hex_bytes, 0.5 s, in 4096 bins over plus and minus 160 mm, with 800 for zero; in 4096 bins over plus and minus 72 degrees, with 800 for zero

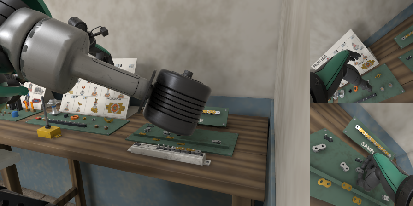R 82 361 816, 0 100 0, 42 0 91, 7, tips 18 31 106, 18 63 108, 6 44 74, -10 40 66, -22 39 60. L -218 147 989, 0 100 0, -43 0 -90, 96, tips 15 12 123, 21 -106 124, 4 -106 125, -13 -107 122, -28 -104 102. Base. Camera 370, -2 28 96, 100 6 0

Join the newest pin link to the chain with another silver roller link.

80A80085C7FB7F57FFED1800800800800800800800800800800800800800800800800800800800800800000800800800800800800800800800800800800800800800800800800
